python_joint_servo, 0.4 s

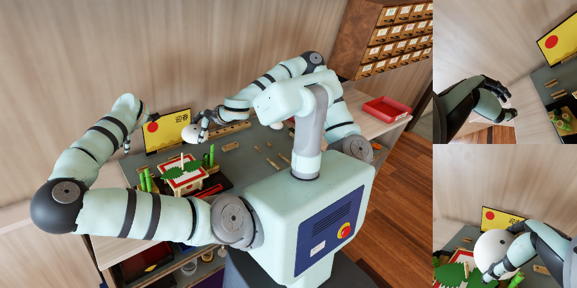R joints 137 42 -93 116 -132 77 -63, 475 84 1044, 14 48 -86, 97 -24 2, 81, tips 13 -10 103, 18 87 105, 3 88 105. L joints 145 98 -115 121 -125 90 -136, 498 331 1054, 0 0 -100, -94 -34 0, 22, tips 13 -22 105, 20 -57 105, 5 -57 105. Torso joints 163. Base. Camera -179 444 1584, 65 -45 -62, -53 -84 5
right.servo_j([2.386, 0.731, -1.629, 2.029, -2.300, 1.347, -1.107])
right.gripper.move(0.081)
right.move_thumb(0.013, -0.010, 0.103)
right.move_index(0.018, 0.087, 0.105)
right.move_middle(0.003, 0.088, 0.105)
left.servo_j([2.533, 1.710, -2.002, 2.118, -2.179, 1.565, -2.375])
left.gripper.move(0.022)
left.move_thumb(0.013, -0.022, 0.105)
left.move_index(0.020, -0.057, 0.105)
left.move_middle(0.005, -0.057, 0.105)
torso.move(0.163)
base.move(0.000, 0.000, 0.000)

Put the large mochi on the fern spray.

right.servo_j([2.323, 0.600, -1.587, 1.934, -2.325, 1.219, -1.149])
right.gripper.move(0.070)
right.move_thumb(0.015, 0.033, 0.104)
right.move_index(0.016, 0.059, 0.108)
right.move_middle(0.005, 0.073, 0.106)
left.servo_j([2.534, 1.708, -2.001, 2.118, -2.179, 1.566, -2.373])
